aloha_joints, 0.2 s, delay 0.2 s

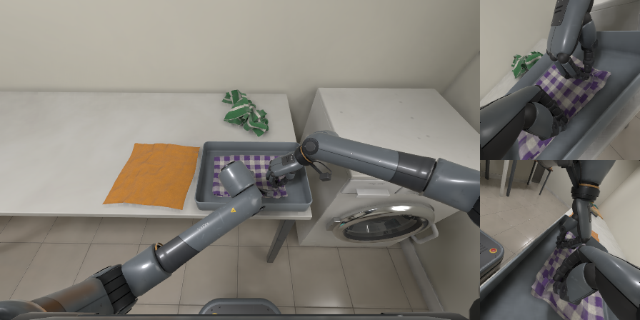R joints 47 58 -67 98 99 -47 -55, 516 -136 836, 1 0 -100, 2 100 0, 0, tips 17 41 122, 24 55 124, 6 55 124, -13 51 121. L joints 15 12 -51 100 -2 -80 46, 481 -17 827, -14 5 -99, -97 19 15, 0, tips 16 -44 123, 24 -52 125, 6 -51 124, -13 -47 121. Torso joints 715. Base. Head 0 52. Camera 126 0 1464, 62 0 -78, 0 -100 0
[0.266, 0.210, -0.886, 1.747, -0.032, -1.394, 0.798, 0.00, 0.016, -0.044, 0.123, 0.024, -0.052, 0.125, 0.006, -0.051, 0.124, -0.013, -0.047, 0.121, 0.813, 1.016, -1.172, 1.719, 1.731, -0.826, -0.959, 0.00, 0.017, 0.041, 0.122, 0.024, 0.055, 0.124, 0.006, 0.055, 0.124, -0.013, 0.051, 0.121, 0.715, 0.000, 0.000, 0.000, -0.001, 0.902]

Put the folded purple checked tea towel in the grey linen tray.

[0.266, 0.210, -0.886, 1.743, -0.033, -1.391, 0.799, 0.00, 0.018, -0.057, 0.118, 0.023, -0.043, 0.121, 0.006, -0.046, 0.122, -0.013, -0.047, 0.121, 0.817, 1.037, -1.164, 1.747, 1.734, -0.833, -0.944, 0.00, 0.018, 0.047, 0.119, 0.024, 0.050, 0.122, 0.006, 0.054, 0.122, -0.013, 0.051, 0.121, 0.715, 0.000, 0.000, 0.000, -0.003, 0.902]
